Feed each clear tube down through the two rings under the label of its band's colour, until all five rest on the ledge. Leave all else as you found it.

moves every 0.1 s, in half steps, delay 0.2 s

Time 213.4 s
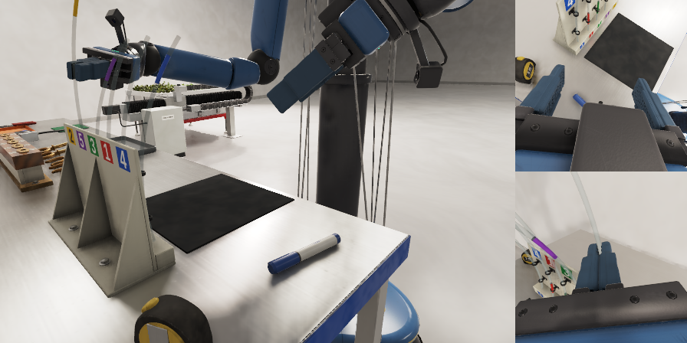C519 R423504388480509402405476517005e505503483 L511511353428564526534500594094e589463408

R500544500
R498538501
R497532503499500498500
R495528504497500497500
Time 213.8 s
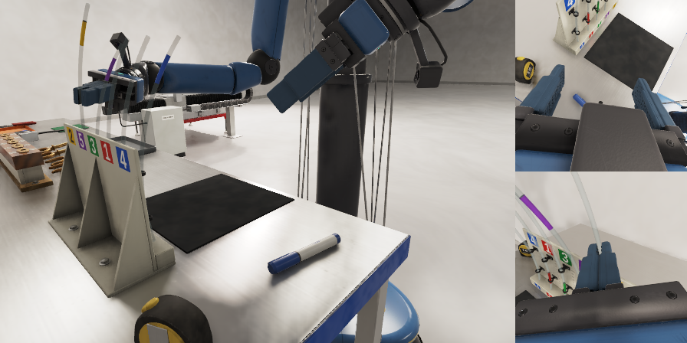C519 R423514388480509402405476517005e505503483 L511511353428564526534500594094e589463408

R493534505495500493500
R491540505494502489500
R493536505494502489500
R495526504495500493500
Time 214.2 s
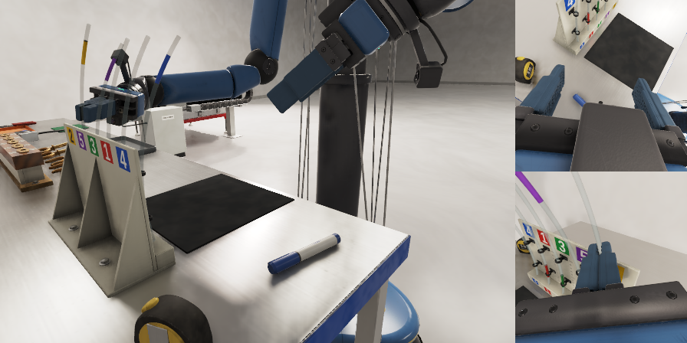C519 R422522389480507402404480518005e503503482 L511511353428564526534500594094e589463408

R497512503499500496500
hold
hold
R502500499
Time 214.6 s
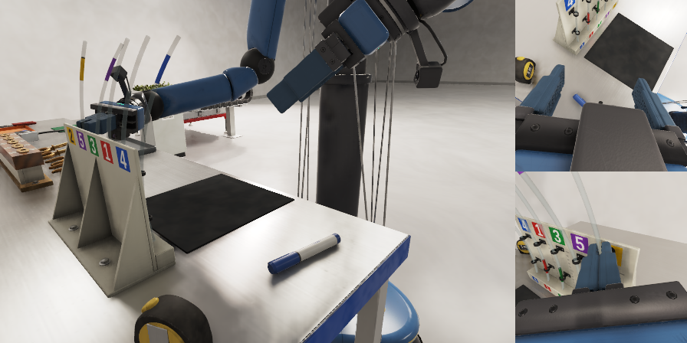C519 R421526390480505402403485519005e502502482 L510511353428564526534500594094e589463408

hold
R500500500500500500515
hold
hold
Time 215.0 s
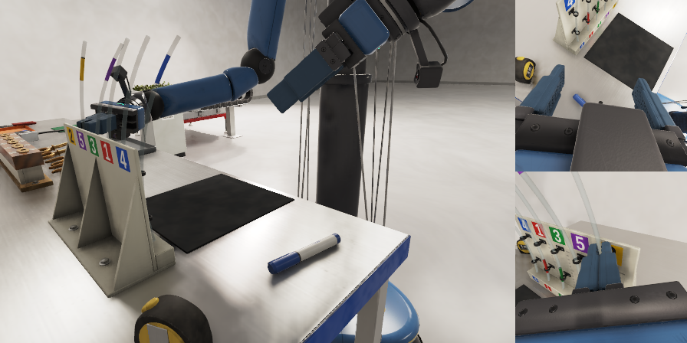C519 R421527390480506402403485519005e502502482 L511511353428564526534500594094e589463408

hold
hold
hold
R505498507
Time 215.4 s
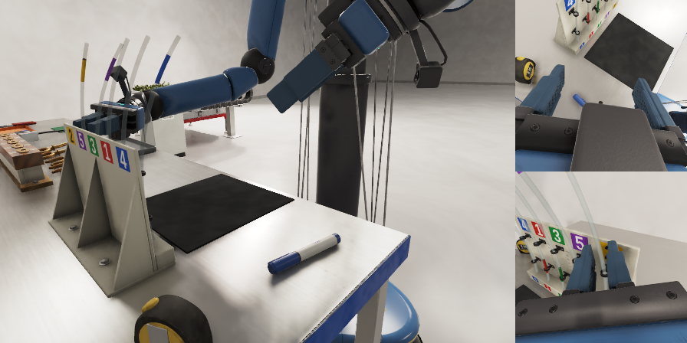C519 R421527390480506402403485519020e502502482 L511511353428564526534500594094e589463408

R511498524
R518498543
R524496559
R525496557
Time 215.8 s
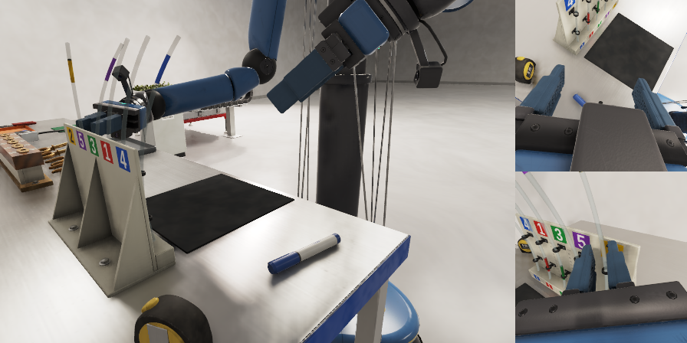C519 R423527393480506402403485519020e506503484 L510511352428564526534500594094e589463408

R515498531
hold
hold
R497500499
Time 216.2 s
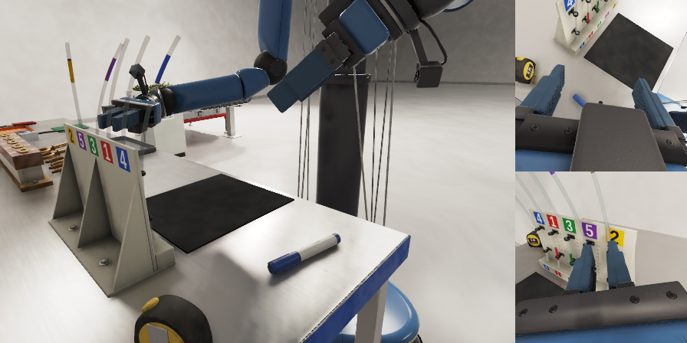C519 R427526402480506402403485519020e511504487 L511511353428564526534500594094e589463408

hold
hold
R499498503
hold
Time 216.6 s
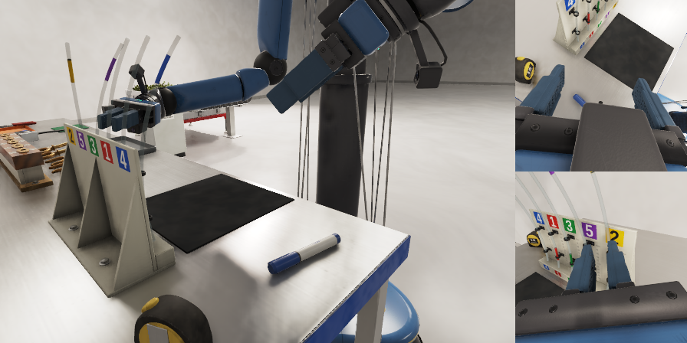C519 R426526402480506402403485519020e511504487 L510511352428564526534500594094e589463408

hold
hold
R513498531500498500540
R526496561500498500540
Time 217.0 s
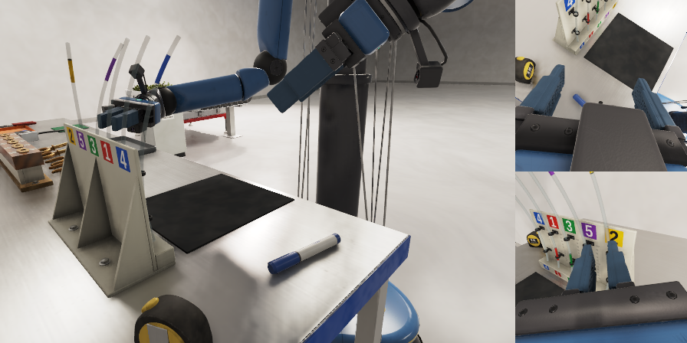C519 R426526402480506402403485519020e511504487 L511511353428564526534500594094e589463408

R529496568500500500540
R526496559498500501540
R518498544498500501540
R512498528500500500539
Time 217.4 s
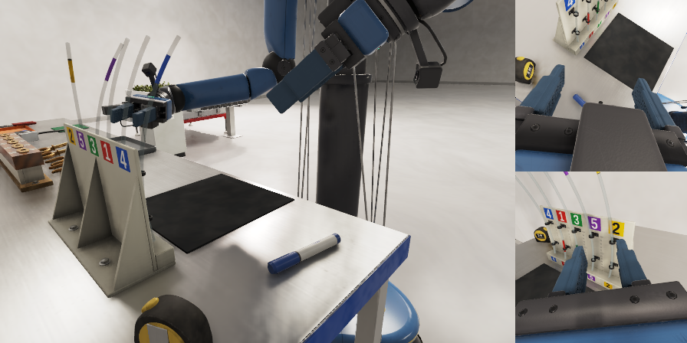C519 R432525416481505402403485518055e519504490 L511511353428564526534500594094e589463408

R505500513
hold
hold
hold
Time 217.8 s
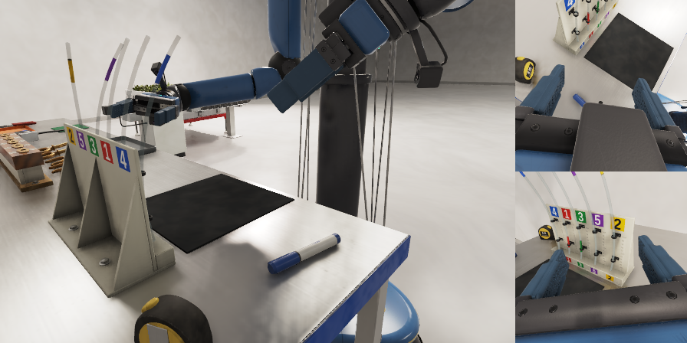C519 R433525420481506402403485518094e522504490 L510511352428564526534500594094e589463408

hold
hold
R502498499
hold
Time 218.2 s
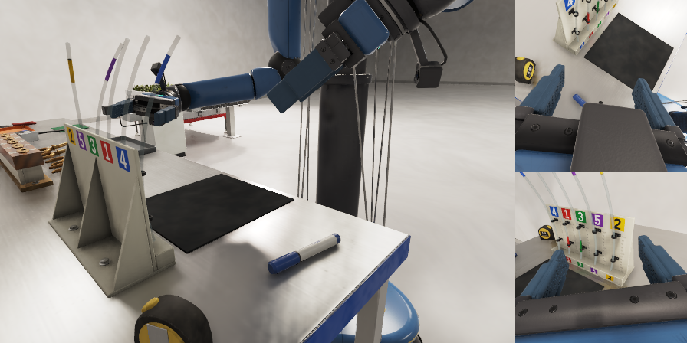C519 R433525420481505402403485518094e522504490 L511511353428564526534500594094e589463408

hold
hold
hold
hold
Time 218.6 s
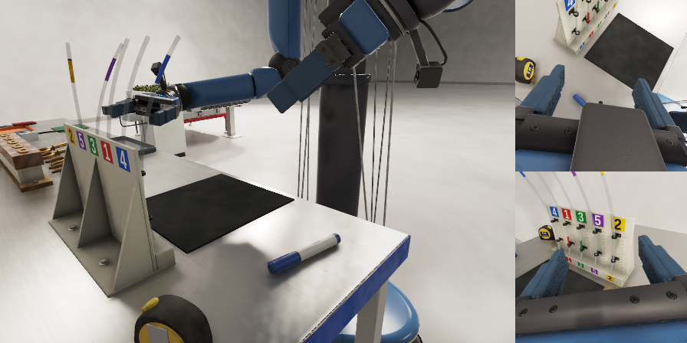C519 R434525419481505402403485518094e522504490 L511511353428564526534500594094e589463408

hold
hold
hold
hold
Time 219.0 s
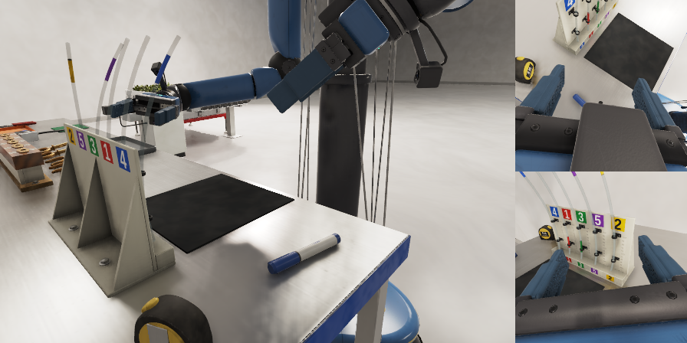C519 R434525420481505402403485518094e522504490 L511511353428564526534500594094e589463408

done
